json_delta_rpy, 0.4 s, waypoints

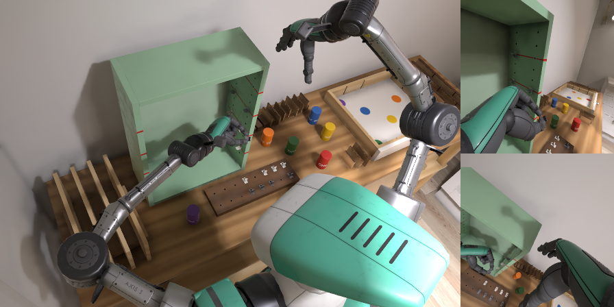R 467 -169 557, 0 0 -100, 100 0 0, 96, tips 15 -12 123, 21 106 124, 4 106 125, -13 107 122, -28 104 102. L 489 -86 286, -22 -75 -62, -83 49 -29, 1, tips 16 -35 124, 16 -59 126, 7 -44 68, -9 -42 61, -21 -40 55. Base. Camera -32 327 1126, 47 -34 -81, -46 -88 10

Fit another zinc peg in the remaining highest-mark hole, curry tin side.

{"right": {"position": {"x": 0.1, "y": -0.1, "z": 0.0}}, "left": {"position": {"x": 36.0, "y": 12.4, "z": 61.7}, "rotation": {"roll": -15.4, "pitch": 15.5, "yaw": 11.3}, "grip": 0.00, "thumb": {"thumb_x": 1.0, "thumb_y": -4.9, "thumb_z": -0.9}, "index": {"index_x": 0.6, "index_y": 6.3, "index_z": -2.2}, "middle": {"middle_x": -0.1, "middle_y": 0.1, "middle_z": 0.6}, "ring": {"ring_x": -0.1, "ring_y": -0.1, "ring_z": 0.0}, "little": {"little_x": 0.3, "little_y": 0.0, "little_z": -0.2}}, "base": {"forward": 0.1, "left": 0.0, "turn_left": 0.0}}
